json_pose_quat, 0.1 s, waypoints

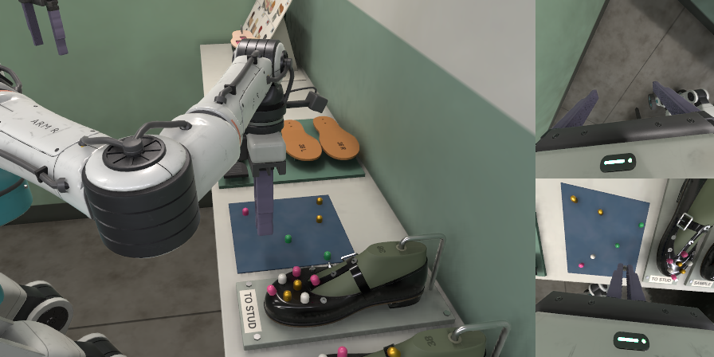R 334 -459 63, -7 -8 -99, -65 -75 10, 10. L 484 471 139, 0 0 -100, 0 -100 0, 128. Camera -99 -832 522, 64 54 -55, 64 -76 0
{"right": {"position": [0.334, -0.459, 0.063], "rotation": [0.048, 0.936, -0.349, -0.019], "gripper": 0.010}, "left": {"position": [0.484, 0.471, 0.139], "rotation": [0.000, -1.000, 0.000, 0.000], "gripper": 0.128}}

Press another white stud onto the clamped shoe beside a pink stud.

{"right": {"position": [0.332, -0.482, 0.072], "rotation": [0.078, 0.934, -0.348, -0.028], "gripper": 0.000}}
